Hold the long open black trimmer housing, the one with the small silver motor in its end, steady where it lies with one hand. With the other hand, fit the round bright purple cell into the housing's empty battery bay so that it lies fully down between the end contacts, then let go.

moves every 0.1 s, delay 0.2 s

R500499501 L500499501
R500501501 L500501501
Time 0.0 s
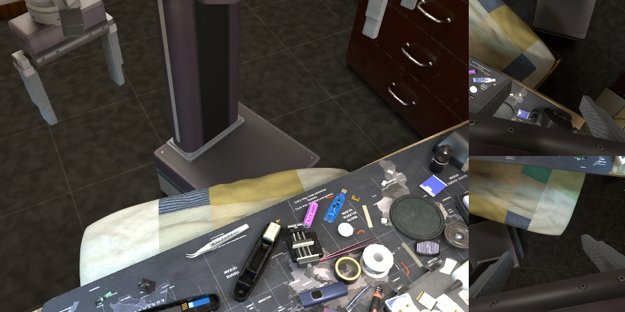C550 R443624378500600500430500429110e465516423 L568617422500600500570500571110e557522478

R500506501e500507500 L500506501e500507500
R501512501e500514500 L501513501e500514500
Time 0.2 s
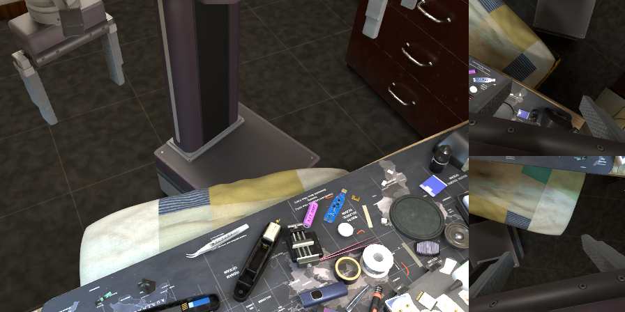C550 R443624378500600500430500429110e465516423 L568617422500600500570500571110e557522478

R501518501e500519500 L501518501e500519500
R500522501e499521498 L500523501e500521499
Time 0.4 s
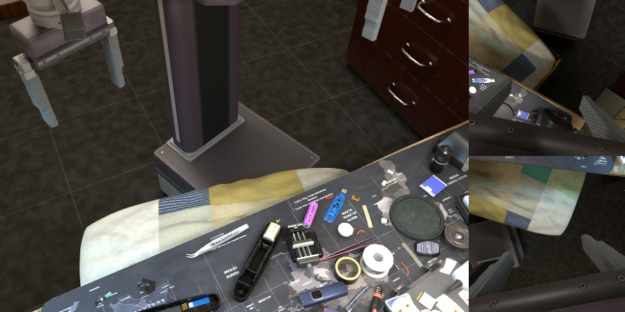C550 R443626378500600500430500429110e465517423 L568620422500600500570500571110e557523478

R500524501e498523498 L500525501e500522498
R500523501e499522498 L500524501e500522499
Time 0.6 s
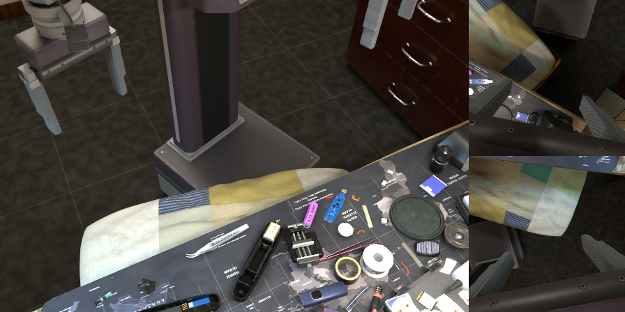C550 R443630378500600500430500429110e465521423 L568624422500600500570500571110e557527478

R501520501e500521500 L501520501e500521500
R501519501e500521500 L501519501e500520501
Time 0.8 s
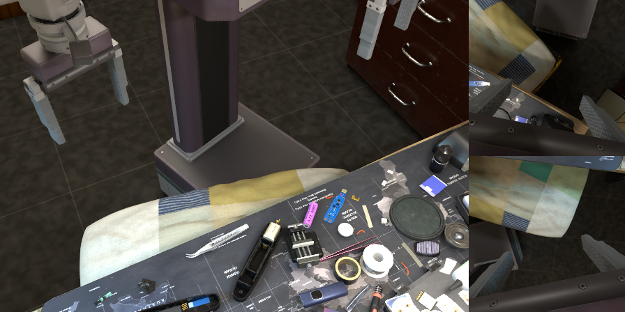C550 R443636378500600500430500429110e465526422 L568630422500600500570500571110e557532478

R500519501e500521500 L500519501e500520500
R500520501e499521500 L500520501e500521500
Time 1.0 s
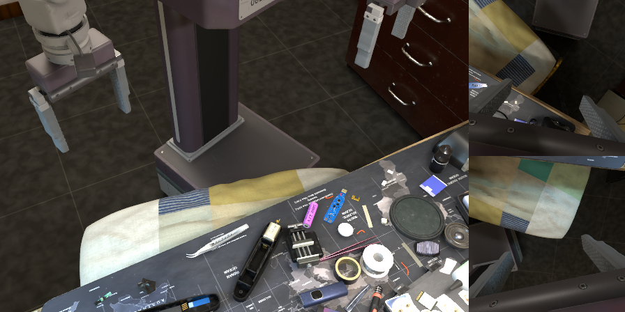C550 R443640378500600500430500429110e465530422 L568634422500600500570500571110e557536478

R500520501e500521500 L500520501e500521500
R500520501e500521500 L500520501e500521500
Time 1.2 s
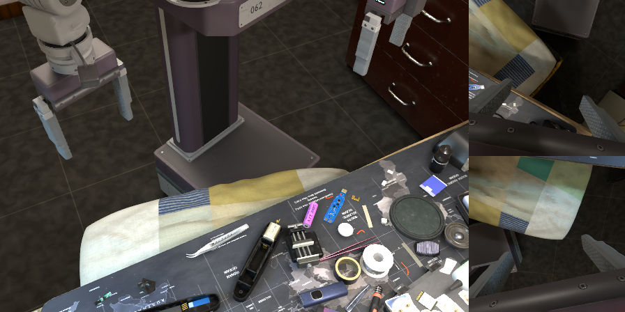C550 R443645378500600500430500429110e465535422 L568638422500600500570500571110e557541478

R500519501e500521500 L500519501e500520500
R500519501e500521500 L500520501e500520500
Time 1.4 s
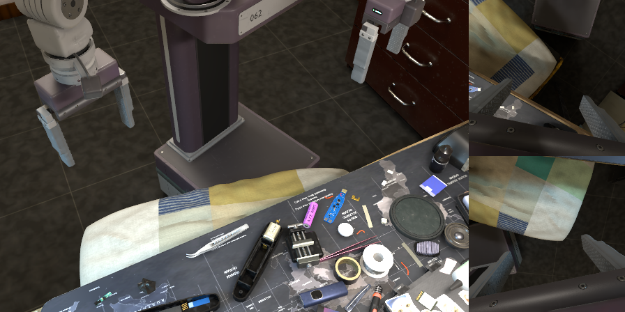C550 R443649378500600500430500429110e465539422 L568643422500600500570500571110e557545478

R501519501e500520500 L501519501e500520500
R501518501e500520500 L501519501e500520500
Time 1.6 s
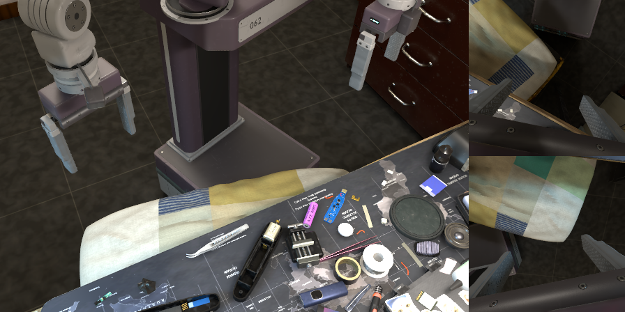C550 R443654378500600500430500429110e465544422 L568647422500600500570500571110e557550478

R500518501e500520501 L500518501e500520501
R500515501e501520502 L500516501e499520502
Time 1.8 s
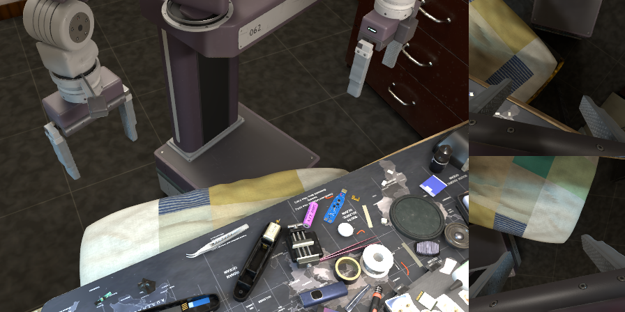C550 R443658378500600500430500429110e465548422 L568652422500600500570500571110e557554478

R500510501e501515503 L500510501e499515502
hold
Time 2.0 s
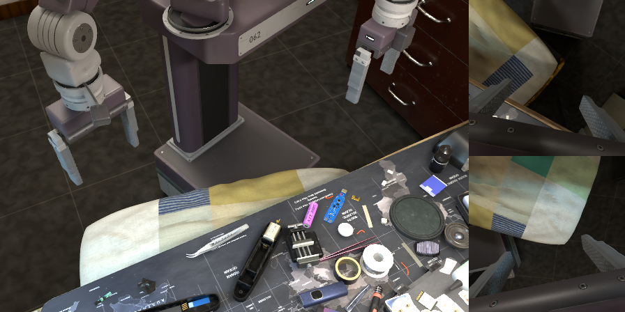C550 R443662378500600500430500429110e465552422 L568656422500600500570500571110e557558478

hold
hold
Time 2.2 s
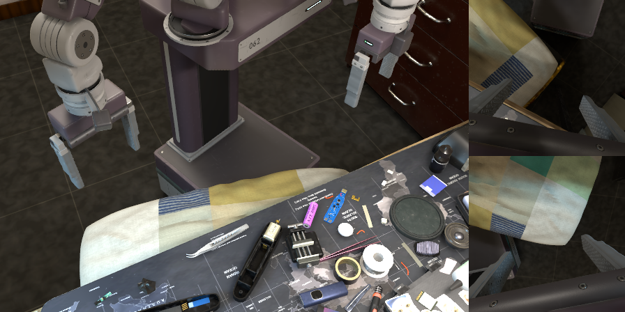C550 R443664378500600500430500429110e465556423 L568657422500600500570500571110e557562478

hold
hold
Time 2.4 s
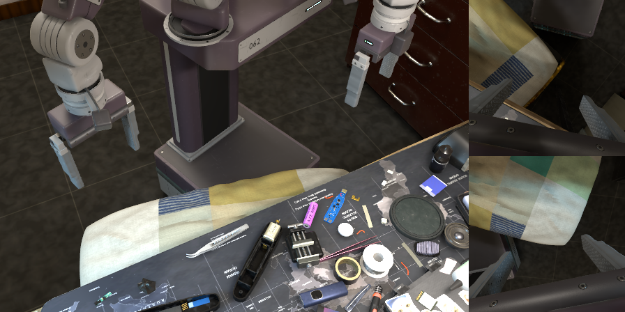C550 R443664378500600500430500429110e465556423 L568657422500600500570500571110e557562478

R502499499 L499500499500498501500
R504499498499501499496 L497500497499496503495
R508498495498502497500 L494500493498492506500
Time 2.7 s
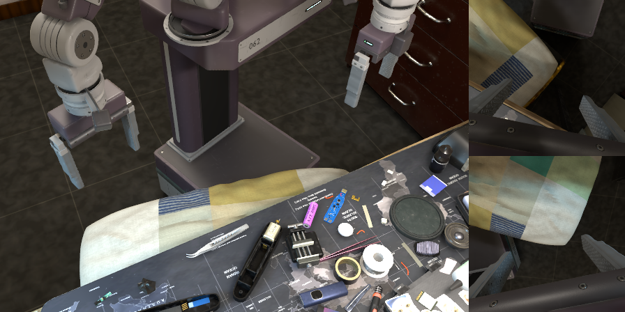C550 R443664378500600500430500429110e465556423 L568657422500600500570500571110e557562478

R512498491497503496495 L491500488498488509489
R516497487495503495500 L488500483498483512500
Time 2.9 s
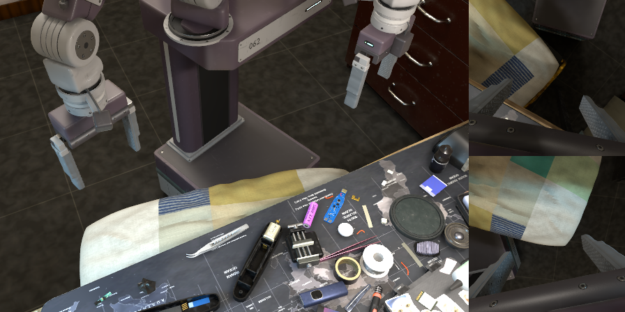C550 R444664378501600500430500429106e466556423 L567657421498600500568501573110e557562478

R519496484494504493493 L486501480497479515495
R524495480494505491500 L484500478496477517500
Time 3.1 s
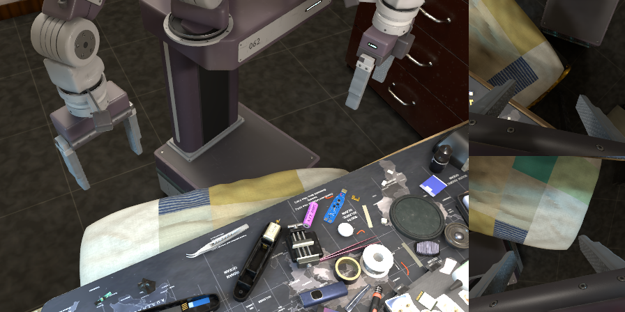C550 R446663376503600498428501431101e466556423 L565657419492600498561506579099e558564477

R528495477493506490492 L484499477495476518494
R531494474491507489500 L484499477495475519500
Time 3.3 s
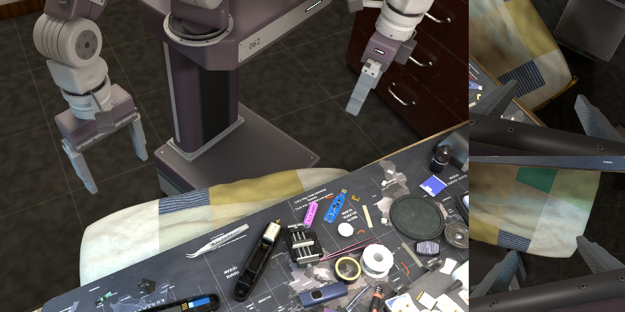C550 R450663372508599493426501433094e466556423 L562658414482598495547513587094e560566475

R533493472490508488492 L485498477495474519495
R535493471490508487500 L485498477496474519500
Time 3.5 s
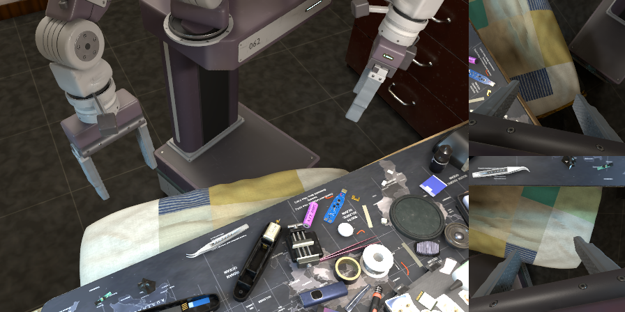C550 R456662367514598489423504436086e467556422 L558658409471595488529521593088e562567474

R535493470490509487492 L486498477496474519494
R534492469490509487500 L487498477495475519500
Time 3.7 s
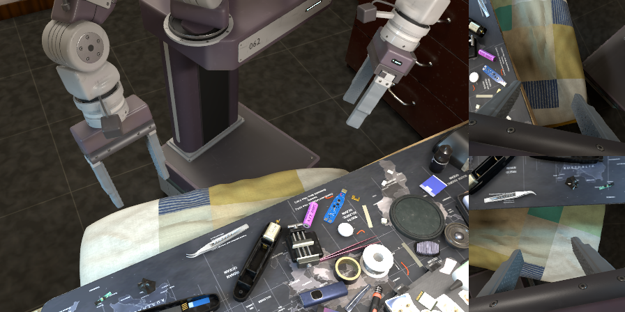C550 R463661361521596481420506440078e468556421 L555657404462590478508527596083e564568473

R534491470489508487492 L487497477495475518495
R534491470489508487500 L487497477496474518500
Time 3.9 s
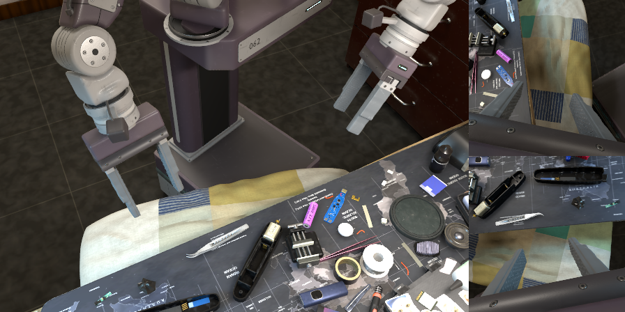C550 R471659354528592473417509445070e468557420 L552657399455583468486528595077e565569473

R534491470489508487492 L487497477496474519494
R534492470490508487500 L488498477495474519500
